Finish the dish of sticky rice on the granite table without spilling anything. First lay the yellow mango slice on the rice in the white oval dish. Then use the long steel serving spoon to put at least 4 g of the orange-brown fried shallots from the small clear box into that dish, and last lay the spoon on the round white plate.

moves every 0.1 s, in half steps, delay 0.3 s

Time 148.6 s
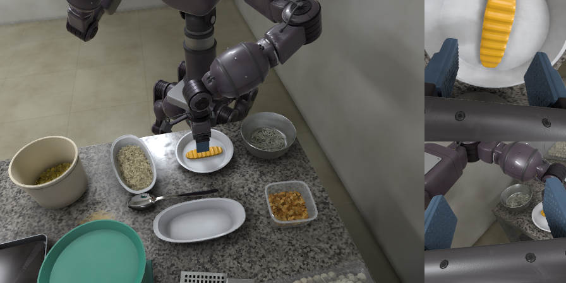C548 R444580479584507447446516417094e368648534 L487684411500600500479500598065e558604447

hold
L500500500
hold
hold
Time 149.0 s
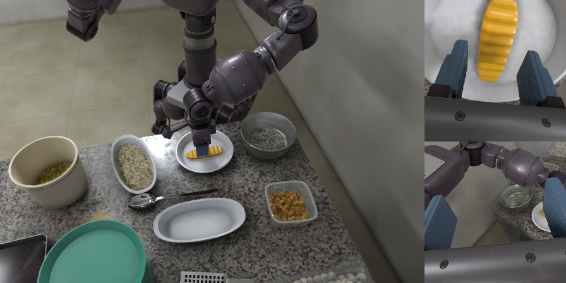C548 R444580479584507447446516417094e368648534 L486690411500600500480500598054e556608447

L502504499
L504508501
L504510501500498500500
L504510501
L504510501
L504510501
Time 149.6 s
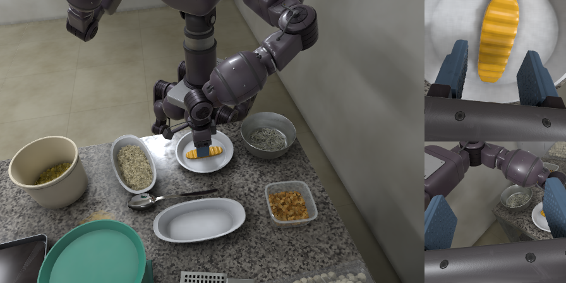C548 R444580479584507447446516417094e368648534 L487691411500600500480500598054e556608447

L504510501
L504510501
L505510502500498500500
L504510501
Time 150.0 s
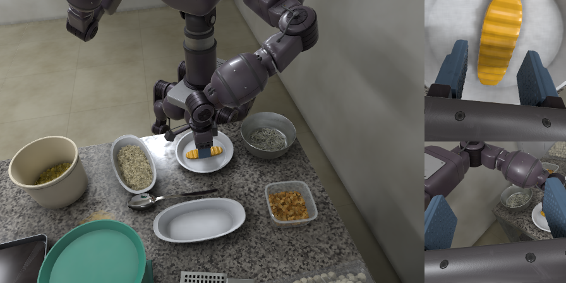C548 R444580479584507447446516417094e368648534 L488693411500600500479500598054e556609447

L504512501
L504512501
L503512501
L502510499
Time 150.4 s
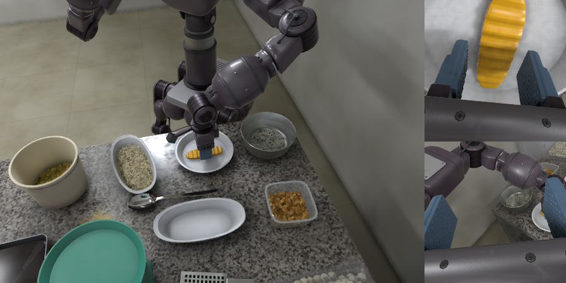C548 R444580479584507447446516417094e368648534 L489695411500600500478500598054e557610447

L500510500
L500510500
L500510500
L500508500
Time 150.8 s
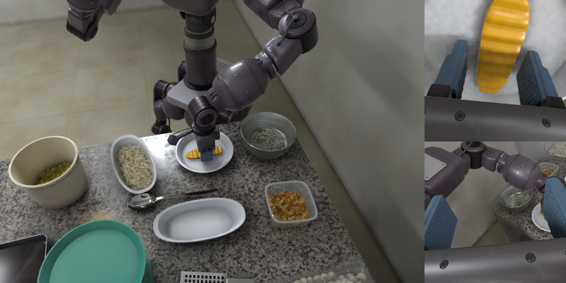C548 R444580479584507447446516417094e368648534 L490698411500600500478500598054e557611448

L500506500
L500508500
L500500500
hold
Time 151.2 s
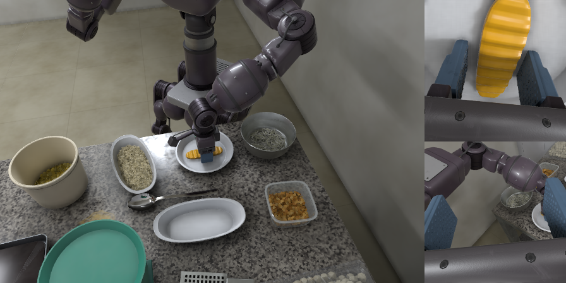C548 R444580479584507447446516417094e368648534 L489699411500600500478500598054e556612447

hold
hold
hold
hold
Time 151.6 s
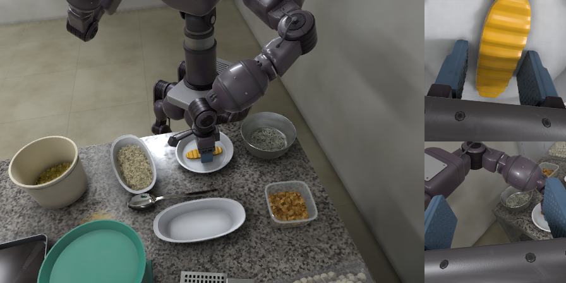C548 R444580479584507447446516417094e368648534 L489699411500600500478500598054e556612447

L500500500500500500497
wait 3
L500500500501500502497
hold
L500500500500500500497
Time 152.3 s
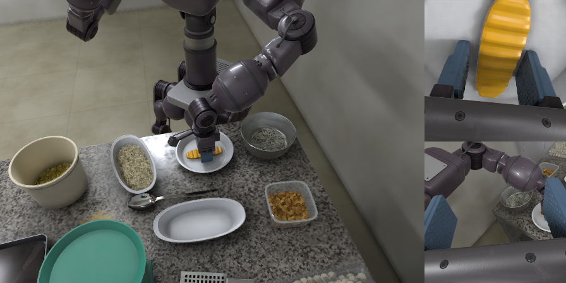C548 R444580479584507447446516417094e368648534 L489699412500600500478500598051e556612448

hold
L500500500500500500497
hold
L500500500500500500497
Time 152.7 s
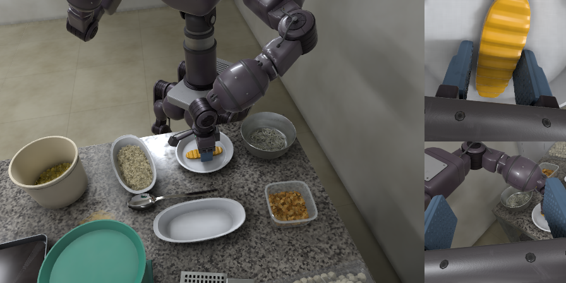C548 R444580479584507447446516417094e368648534 L489699412500600500478500598045e556612448

hold
L500500500500500500497
hold
L500500500500500500497
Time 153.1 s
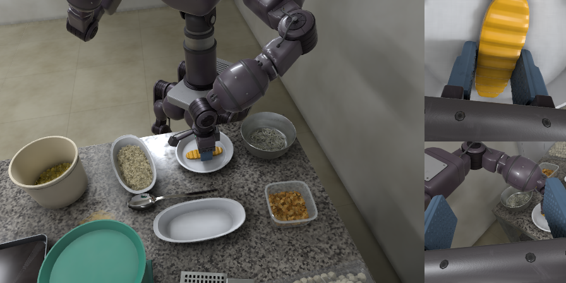C548 R444580479584507447446516417094e368648534 L489699412500600500478500598039e556612448

hold
L500502500500500500497
hold
hold
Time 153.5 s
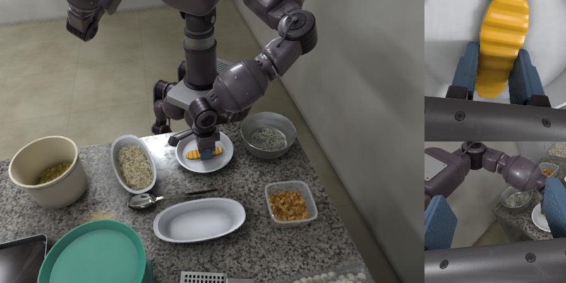C548 R444580479584507447446516417094e368648534 L489699412500600500478500598034e556612448

hold
L500500500
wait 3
L500492500
L500482500
L500470500
L500462500
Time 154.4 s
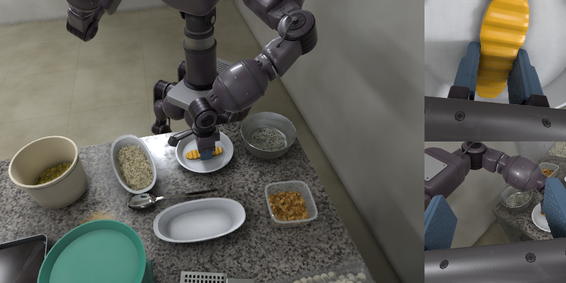C548 R444580479584507447446516417094e368648534 L489699412500600500478500598032e556612448

L500454500
L499452498
L500454500
L500462500
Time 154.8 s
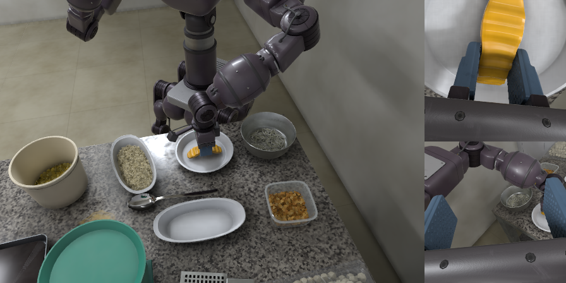C548 R444580479584507447446516417094e368648534 L489693412500600500478500598032e558610448

L500476500
hold
hold
hold
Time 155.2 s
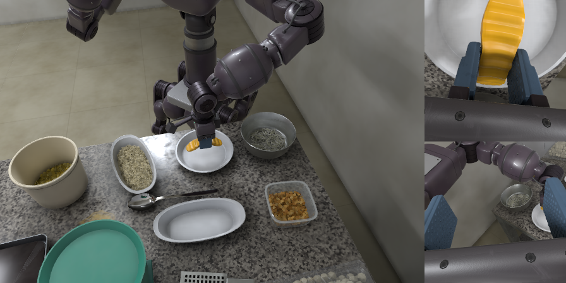C548 R444580479584507447446516417094e368648534 L490684411500600500478500598032e560605448

L488492496500508500500
L472484493500518500500
L449478488500530500500
L433478485500540500500
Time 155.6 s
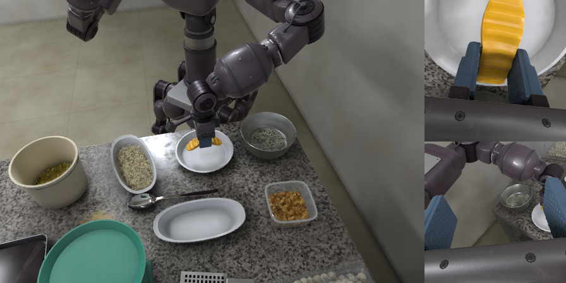C548 R444580479584507447446516417094e368648534 L489684412500600500478500598032e560604448

L421484480498548501500
L414494478497554499500
L412500477499556498500
L412502477500554500500
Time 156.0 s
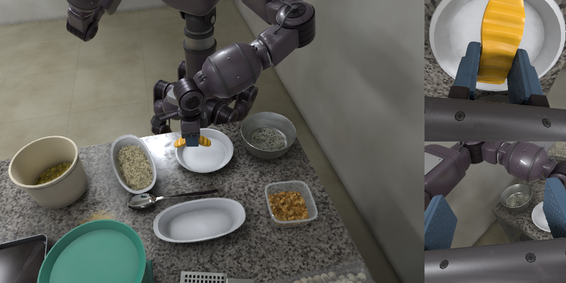C548 R444580479584507447446516417094e368648534 L479679409499600500501500600032e553605445

L414500478500554500500
L414502478500554500500
L413500479500554500500
L413502479498554501500
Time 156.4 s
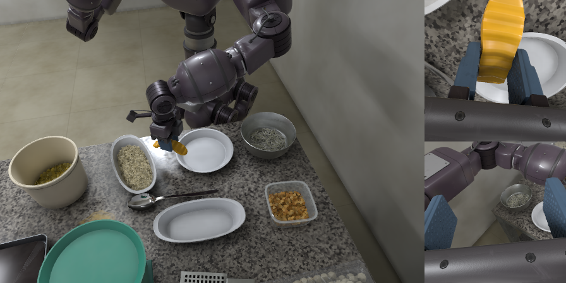C548 R444580479584507446446516417094e368648534 L461680404500600500539500592032e537610441

L420500481498550501500
L431500483498546501500
L447500486500534500500
L465502491500522500500
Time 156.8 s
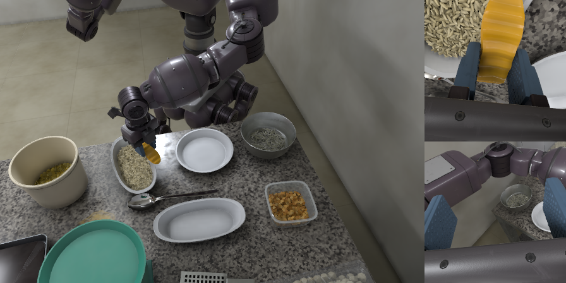C548 R444580479584507446446516417094e368648534 L443680400500600500571500571032e519613439

L484500495498512501500
L495498498498504501500
hold
hold
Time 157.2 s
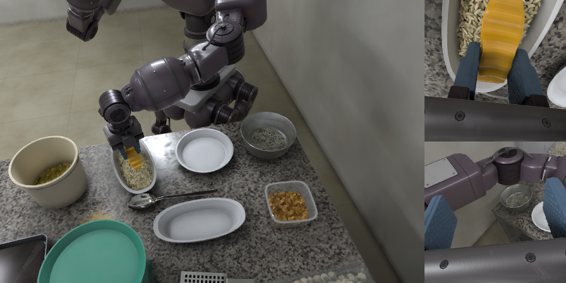C548 R444580479584507447446516417094e368648534 L433680397500600500584500554032e506615440

hold
hold
L501516502500504500500
L501532502500510500500
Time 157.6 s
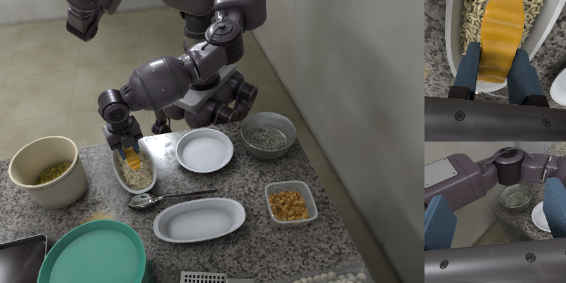C548 R444580479584507447446516417094e368648534 L433680397500600500585500553032e505614440

L501544502499514498500
L499542498500514500500
L500536500500510500500
L503528501
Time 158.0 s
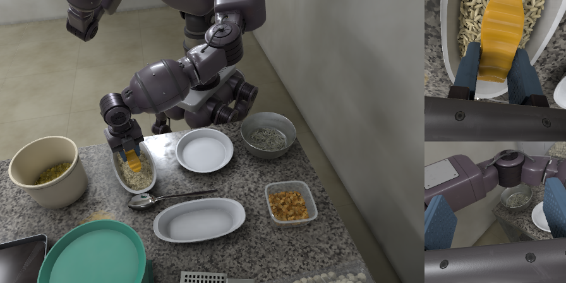C548 R444580479584507447446516417094e368648534 L433684397500600500587500550032e505616441

L500518500500502500500
L500514500
L500514500
L500516500
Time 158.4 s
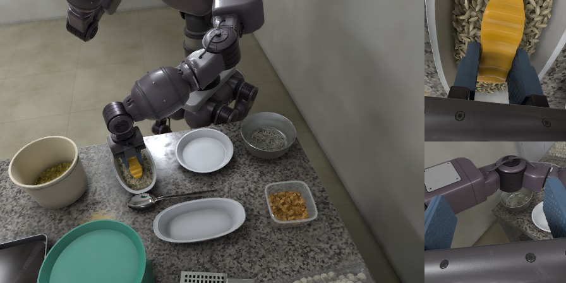C548 R444580479584507447446516417094e368648534 L433691397500600500590500545032e503620442

L500514500
L500514500
L505510502
L506506504
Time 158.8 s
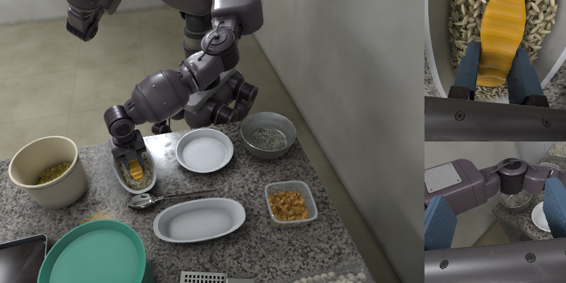C548 R444580479584507447446516417094e368648534 L433694397500600500590500544032e502622442

L499502504
L491502505
L486502496
L490502489
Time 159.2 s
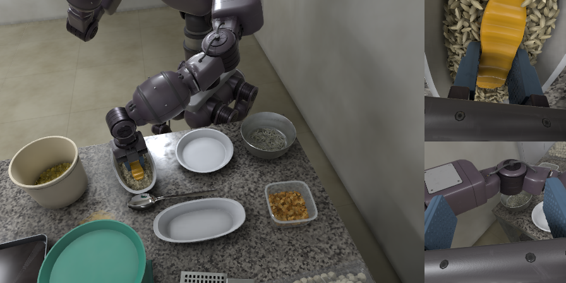C548 R444580479584507447446516417094e368648534 L434696398500600500590500544032e503623442

L502502489
L513502494
L516502503
L512502511
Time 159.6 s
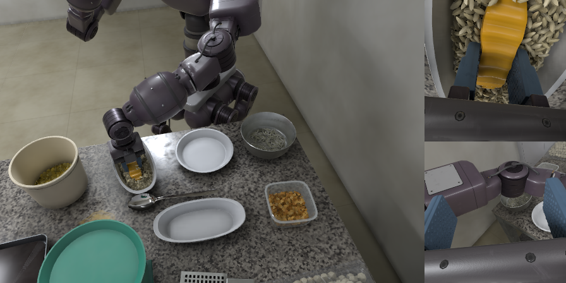C548 R444580479584507447446516417094e368648534 L432696397500600500590500544032e500623443

L500504513
L487504506
L482502498
L488502489
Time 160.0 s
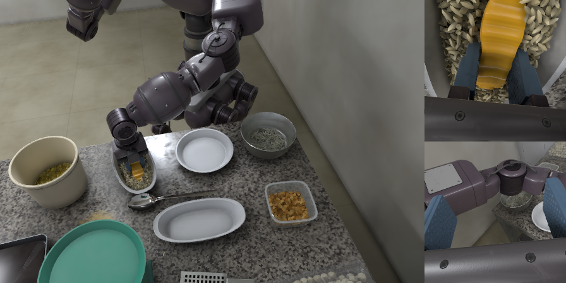C548 R444580479584507447446516417094e368648534 L435696398500600500590500544032e503623443

L502502487
L513502494
L516502503
L513504513
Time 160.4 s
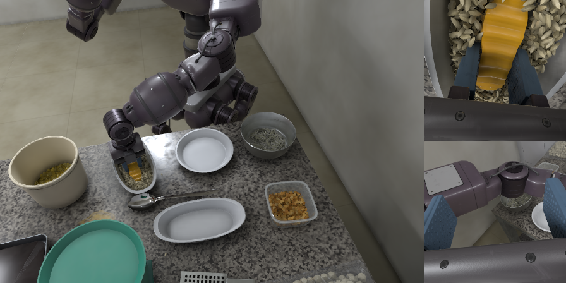C548 R444580479584507447446516417094e368648534 L432697397500600500590500544032e500623443

L500504513
L487504506
L482502496
L487502487
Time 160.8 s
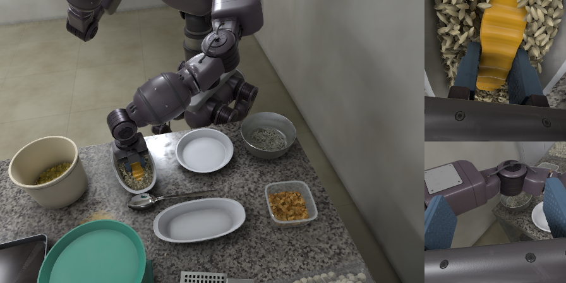C548 R444580479584507447446516417094e368648534 L435697398500600500590500544032e503623443

L502502487
L513504494
L518504504
L513502513
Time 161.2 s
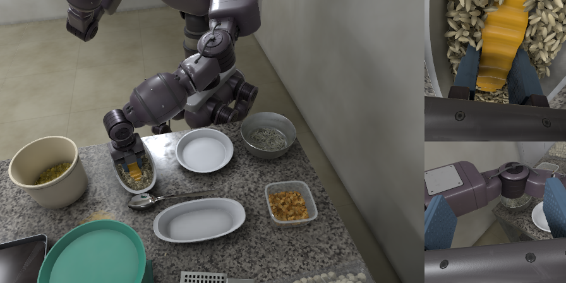C548 R444580479584507447446516417094e368648534 L432697397500600500590500544032e500624443

L499502511
L487502506
L482504498
L490502489
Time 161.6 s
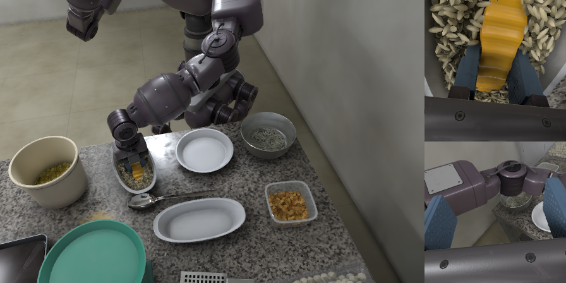C548 R444580479584507447446516417094e368648534 L435697398500600500590500544032e502624443

L502502487
L512502492
L516504503
L512504511
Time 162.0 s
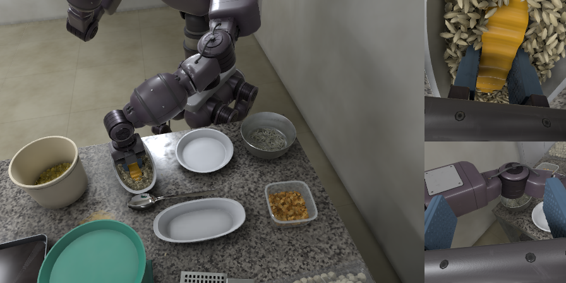C548 R444580479584507447446516417094e368648534 L432698397500600500590500544032e500624443

L503502508
L494502500
L490502497
hold
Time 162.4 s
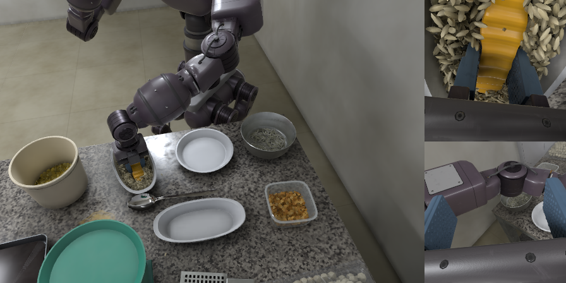C548 R444580479584507447446516417094e368648534 L435698398500600500590500544032e502624443

hold
hold
hold
hold
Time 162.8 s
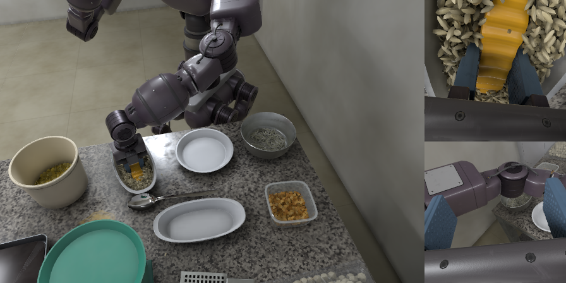C548 R444580479584507447446516417094e368648534 L433698397500600500590500544032e501624443

hold
hold
hold
hold
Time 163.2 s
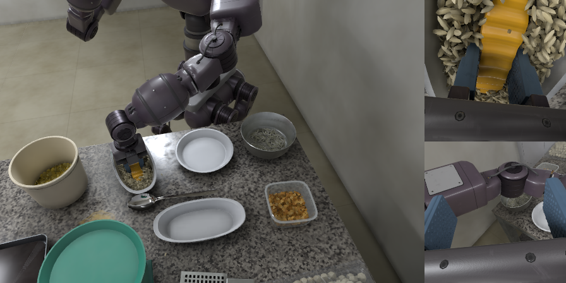C548 R444580479584507447446516417094e368648534 L433698397500600500590500544032e501624443

hold
hold
hold
hold
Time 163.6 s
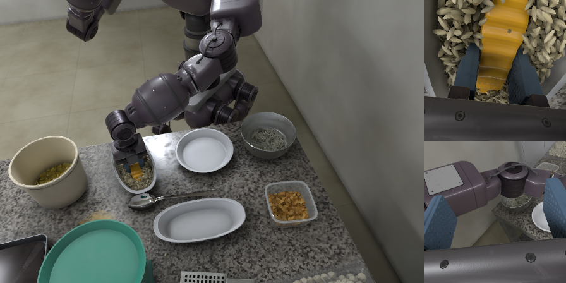C548 R444580479584507447446516417094e368648534 L433698397500600500590500544032e501624443

hold
hold
hold
hold
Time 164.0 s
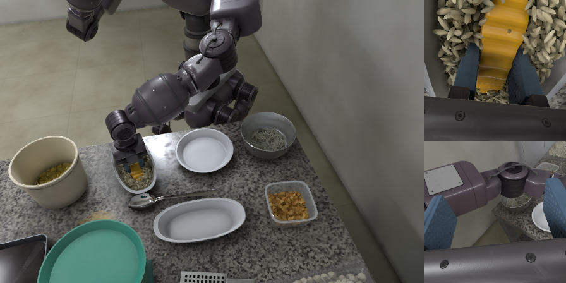C548 R444580479584507447446516417094e368648534 L433698397500600500590500544032e501624443

hold
hold
hold
hold
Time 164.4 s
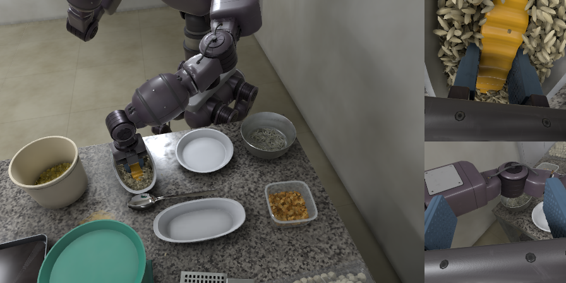C548 R444580479584507447446516417094e368648534 L433698397500600500590500544032e501624443

hold
hold
hold
hold
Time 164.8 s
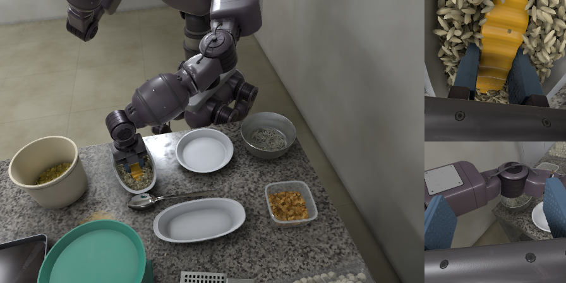C548 R444580479584507447446516417094e368648534 L433698397500600500590500544032e501624443

hold
hold
hold
hold
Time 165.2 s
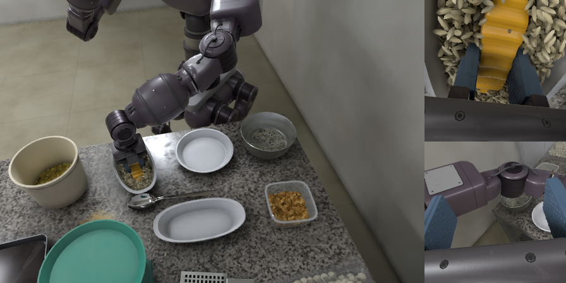C548 R444580479584507447446516417094e368648534 L433698397500600500590500544032e501624443

hold
hold
hold
hold
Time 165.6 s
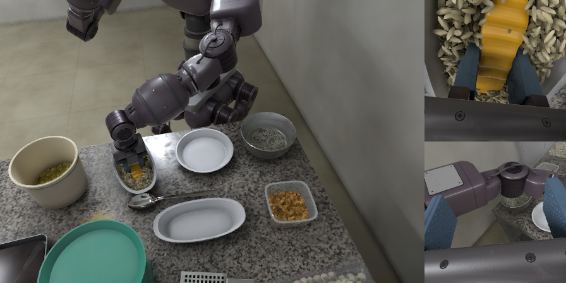C548 R444580479584507447446516417094e368648534 L433698397500600500590500544032e501624443

hold
hold
hold
hold
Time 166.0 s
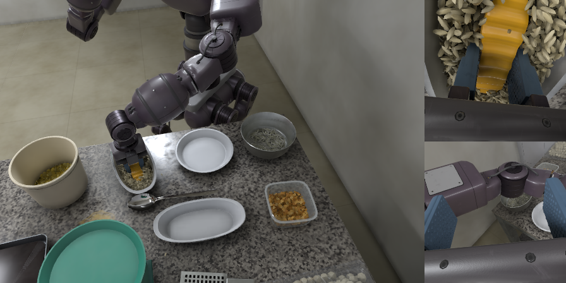C548 R444580479584507447446516417094e368648534 L433698397500600500590500544032e501624443

hold
hold
hold
hold
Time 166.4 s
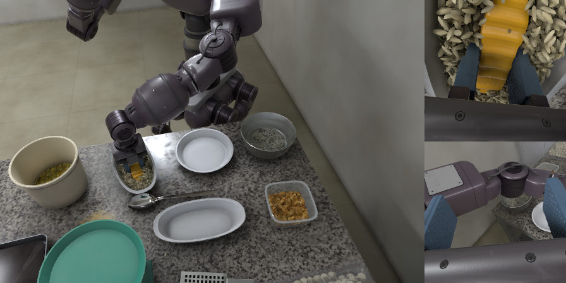C548 R444580479584507447446516417094e368648534 L433698397500600500590500544032e501624443

hold
hold
hold
hold
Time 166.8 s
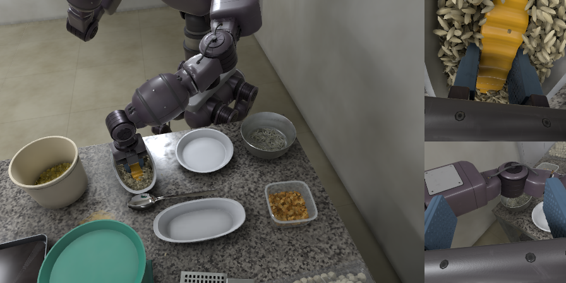C548 R444580479584507447446516417094e368648534 L433698397500600500590500544032e501624443

hold
L500504500
hold
hold
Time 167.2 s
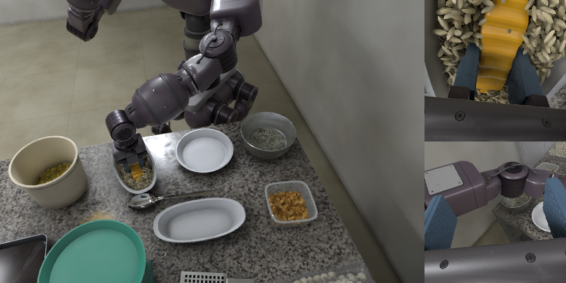C548 R444580479584507447446516417094e368648534 L433698397500600500590500544032e501624443

L500504500
hold
hold
hold
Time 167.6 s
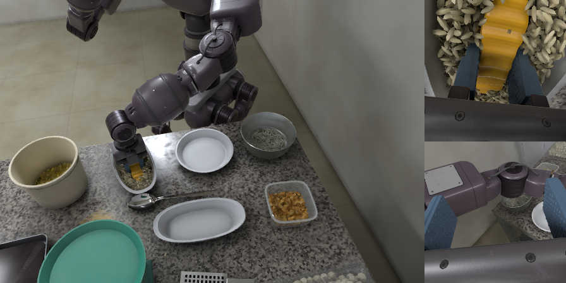C548 R444580479584507447446516417094e368648534 L433698397500600500590500544032e501624443

hold
hold
hold
hold
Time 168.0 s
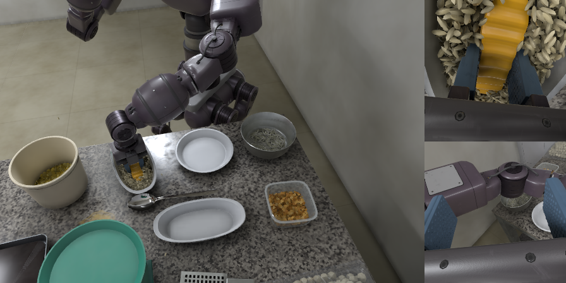C548 R444580479584507447446516417094e368648534 L433698397500600500590500544032e501624443

hold
hold
hold
hold
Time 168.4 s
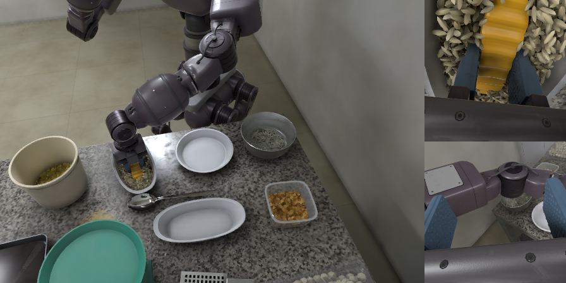C548 R444580479584507447446516417094e368648534 L433698397500600500590500544032e501624443

hold
hold
hold
hold
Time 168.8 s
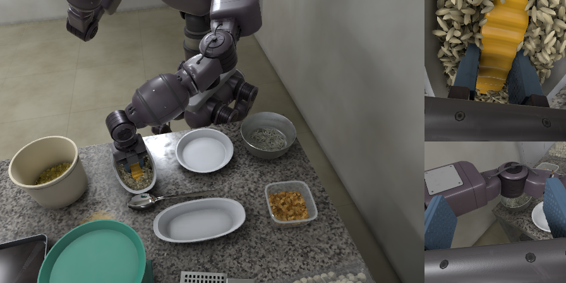C548 R444580479584507447446516417094e368648534 L433698397500600500590500544032e501624443

hold
hold
hold
hold
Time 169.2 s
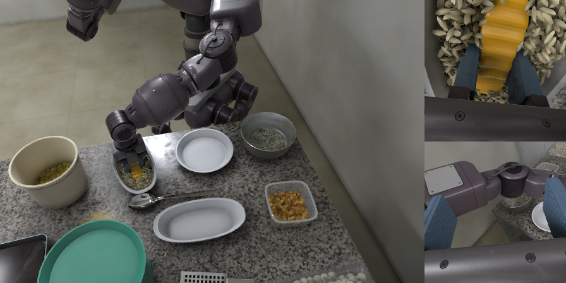C548 R444580479584507447446516417094e368648534 L433698397500600500590500544032e501624443

L500506500
L500508500
hold
L500508500
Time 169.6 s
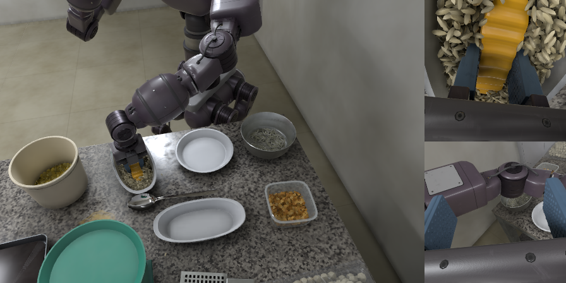C548 R444580479584507447446516417094e368648534 L433698397500600500590500544032e501624443

hold
L500508500500500500503
hold
hold
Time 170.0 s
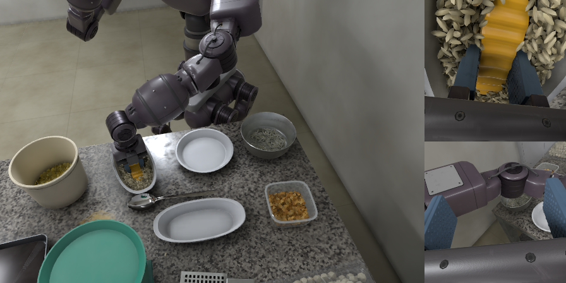C548 R444580479584507447446516417094e368648534 L433698397500600500590500544032e501624443

L500506500
hold
hold
L500504500500500500506
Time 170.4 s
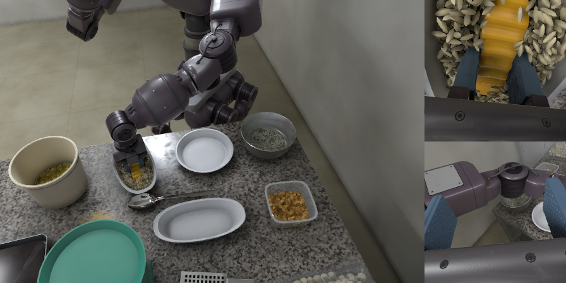C548 R444580479584507447446516417094e368648534 L433698397500600500590500544035e501624443

hold
L500504500
hold
hold
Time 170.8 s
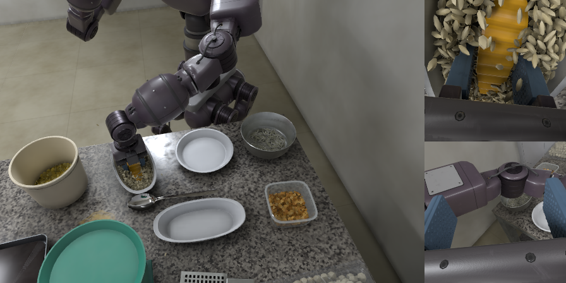C548 R444580479584507447446516417094e368648534 L433698397500600500590500544041e501624443

hold
hold
hold
hold
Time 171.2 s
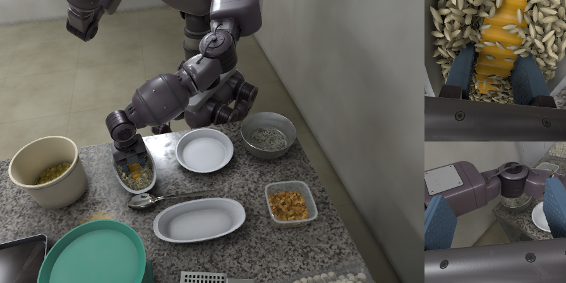C548 R444580479584507447446516417094e368648534 L433698397500600500590500544042e501624443

hold
hold
hold
hold
